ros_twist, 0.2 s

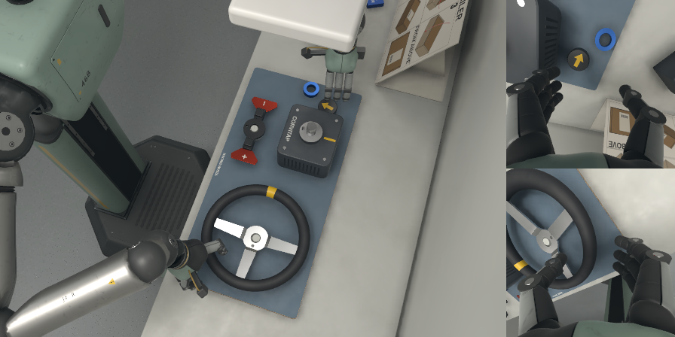R 427 -273 96, 24 15 -96, -56 -79 -27, 72, tips 0 -46 145, 23 43 146, 0 43 146, -23 43 146. L 585 279 130, 1 -1 -100, -24 97 -1, 90, tips 0 55 145, 23 -53 147, 0 -53 147, -23 -53 147. Base. Camera 657 -437 1283, -16 33 -93, 94 32 -5

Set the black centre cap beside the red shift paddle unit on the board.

right_twist: {linear: {x: 0.000, y: 0.000, z: 0.000}, angular: {x: 0.00, y: 0.00, z: 0.00}}
right_gripper: {position: 0.072}
right_thumb: {thumb_x: 0.000, thumb_y: 0.000, thumb_z: 0.000}
right_index: {index_x: 0.000, index_y: 0.000, index_z: 0.000}
right_middle: {middle_x: 0.000, middle_y: 0.000, middle_z: 0.000}
right_ring: {ring_x: 0.000, ring_y: 0.000, ring_z: 0.000}
left_twist: {linear: {x: -0.008, y: -0.031, z: -0.003}, angular: {x: -0.01, y: 0.02, z: 1.22}}
left_gripper: {position: 0.091}
left_thumb: {thumb_x: 0.000, thumb_y: 0.000, thumb_z: 0.000}
left_index: {index_x: 0.000, index_y: 0.000, index_z: 0.000}
left_middle: {middle_x: 0.000, middle_y: 0.000, middle_z: 0.000}
left_ring: {ring_x: 0.000, ring_y: 0.000, ring_z: 0.000}
cmd_vel: {linear: {x: 0.000, y: 0.000}, angular: {z: 0.00}}
